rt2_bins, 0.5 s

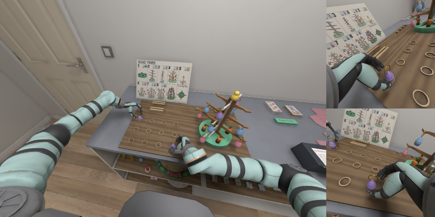R 385 -3 54, 14 48 -87, 96 -28 0, 40, tips 12 13 104, 20 65 105, 5 66 105. L 561 264 53, -25 -43 -87, -86 51 0, 40, tips 13 -13 104, 20 -65 106, 5 -66 105. Base. Head 10 41. Camera 113 15 583, 70 13 -70, 17 -99 -1

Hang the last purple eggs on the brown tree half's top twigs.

0 131 135 113 128 128 128 167 129 135 128 128 121 129 128 122 128 124 122 114 128 128 126 166 128 121 128 128 133 128 128 134 128 128 128 128 128 128
